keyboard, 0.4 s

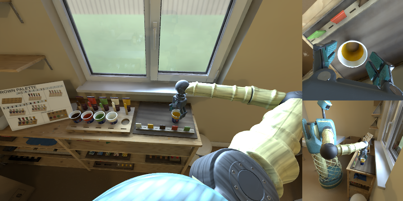R 192 640 576, 0 100 0, -60 1 80, 91. Base. Head -37 42. Camera 743, 0 67 74, 100 0 0

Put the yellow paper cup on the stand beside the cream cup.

> a1 f11
